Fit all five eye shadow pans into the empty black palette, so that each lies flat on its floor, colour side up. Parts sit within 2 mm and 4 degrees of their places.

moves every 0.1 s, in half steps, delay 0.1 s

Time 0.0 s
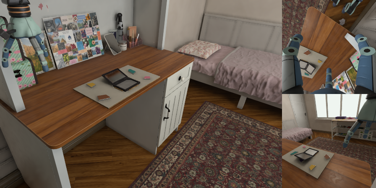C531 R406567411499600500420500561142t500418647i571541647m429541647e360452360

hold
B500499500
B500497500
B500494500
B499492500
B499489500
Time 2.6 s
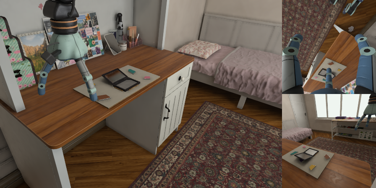C531 R456567369499600500420500561142t500418647i571541647m429541647e410452318

B498461500
B498462500
B498463500
B498465500
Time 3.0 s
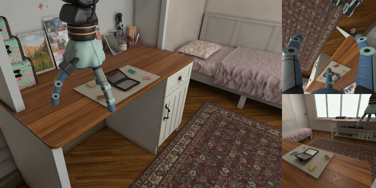C531 R471567357499600500420499561142t500418647i571541647m429541647e426452304

B498466499
B498467499
B498469500
B499471501
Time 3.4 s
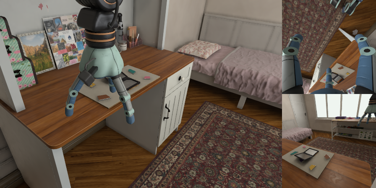C531 R482567347499600500421500561142t500418647i571541647m429541647e437452295

B499473500
B499475500
B499477500
B499480500
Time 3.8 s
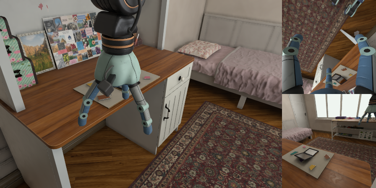C531 R490567340499600500421500561142t500418647i571541647m429541647e443452289

B499483500
B499485500
B499488500
B499491500
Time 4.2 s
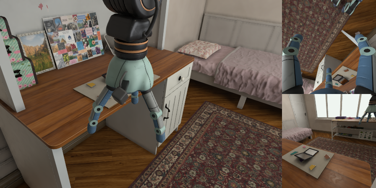C531 R496567335499600500421499561142t500418647i571541647m429541647e450452283

B500494500
B500496500
B502497500
B510494500
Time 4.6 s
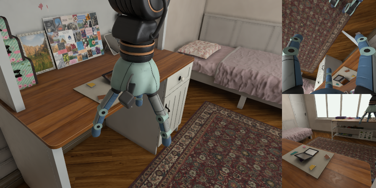C531 R498567333499600500421500561142t500418647i571541647m429541647e452452282

B521488500
B533481500
B543475500
B549471500
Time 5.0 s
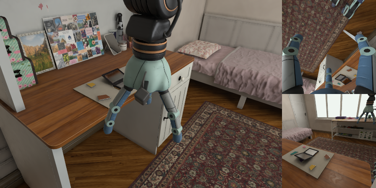C531 R508567338500600500421500561142t500418647i571541647m429541647e466452288

B552469500
B553469499
B552470499
B547473500
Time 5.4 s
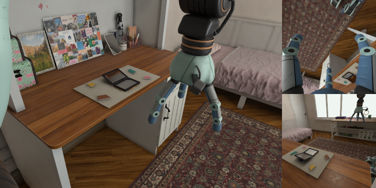C531 R530567346499600500421500561142t500418647i571541647m429541647e484452295

B539478500
B528484500
B517490500
B506496501
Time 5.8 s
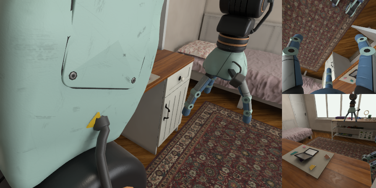C531 R550567355499600500421499561142t500418647i571541647m429541647e504452304

B504497505
B509495512
B516491520
B524487527
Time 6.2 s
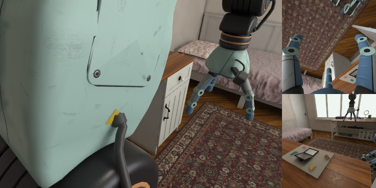C531 R550566356500600500420500560142t500418647i571541647m429541647e506452305

B530484534
B536481540
B541479546
B545476552
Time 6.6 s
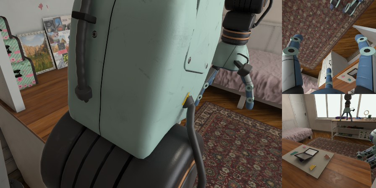C531 R557567370500600500413500550142t500418647i571541647m429541647e520452315

B549474558
B554473563
B558471566
B560470568
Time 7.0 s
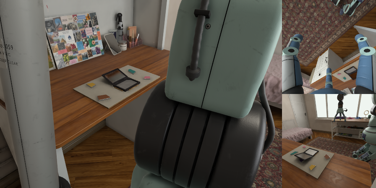C531 R562567389500600500407500536142t500418647i571541647m429541647e532452328

B562469571
B563469573
B566468575
B565468574
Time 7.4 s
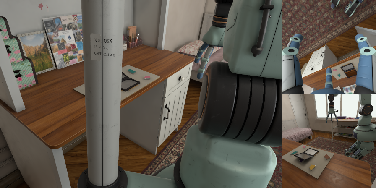C531 R564567420500600500401500512142t500418647i571541647m429541647e552452357

B564469573
B564469573
B562470571
B559470569
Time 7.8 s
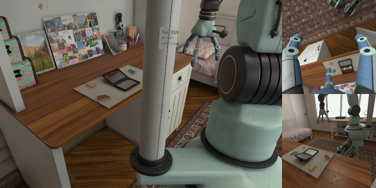C531 R560567449500600500400500490142t500418647i571541647m429541647e562452384

B555472563
B551474559
B547476555
B542478550
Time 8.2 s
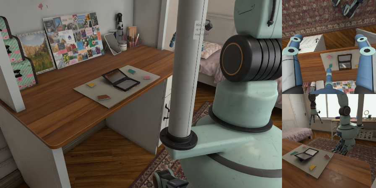C531 R551567472500600499404500472142t500418647i571541647m429541647e565452407

B537481542
B532483536
B525486529
B519490523
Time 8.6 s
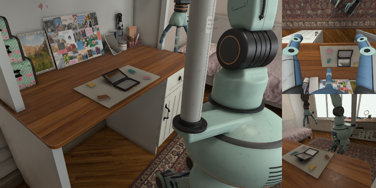C531 R543567486500600499408500460142t500418647i571541647m429541647e565452422

B512493515
B506496508
hold
hold
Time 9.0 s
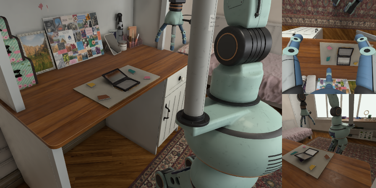C531 R540567490500600499410500457142t500418647i571541647m429541647e565452426

hold
hold
hold
hold
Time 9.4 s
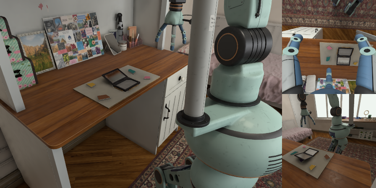C531 R540567490500600499410500457142t500418647i571541647m429541647e565452426

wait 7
R497502500t500501500i499500500m501500500
R484508498t500512500i490494500m510494500
R468516498
R446524498500502500500t500510499i491495499m509495499
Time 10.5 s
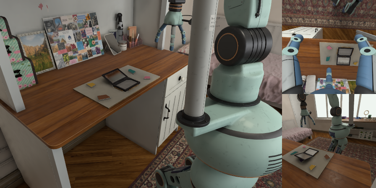C531 R539568490500600499410500457140t500422647i568539647m433539647e564452426

R429534498t500507499i491495499m509495499
R419538496t500506500i490495500m510495500
R419538496501502501500t500505500i490494500m510494500
R421538495t500506500i489494500m511494500
